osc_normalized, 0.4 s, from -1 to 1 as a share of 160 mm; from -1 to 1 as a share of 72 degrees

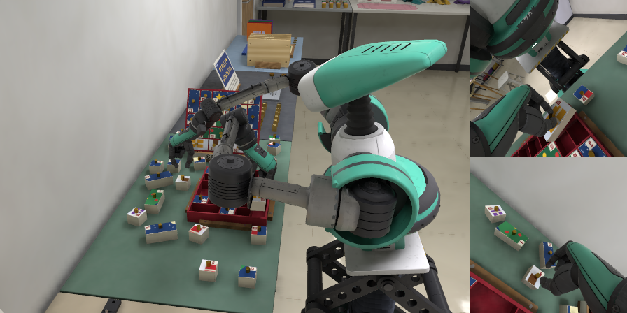R 594 -294 91, 0 0 -100, 100 7 0, 9, tips 15 29 125, 15 64 125, 7 43 74, -10 40 66, -22 39 60. L 317 -129 121, 12 -5 -99, 98 -17 13, 1, tips 15 -34 125, 16 -57 126, 6 -44 68, -10 -42 60, -22 -40 55. Base. Camera 214 1015 826, 13 -88 -46, -99 -15 0

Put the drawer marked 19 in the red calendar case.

[0.002, 0.003, -0.002, 0.000, 0.000, 0.000, 0.80, 0.000, 0.000, 0.000, 0.000, 0.000, 0.000, 0.000, 0.000, 0.000, 0.000, 0.000, 0.000, 0.000, 0.000, 0.000, -0.030, -0.097, -0.106, -0.006, -0.011, -0.153, 1.00, 0.000, 0.000, 0.000, 0.000, 0.000, 0.000, 0.000, 0.000, 0.000, 0.000, 0.000, 0.000, 0.000, 0.000, 0.000, 0.000, 0.000, 0.000]
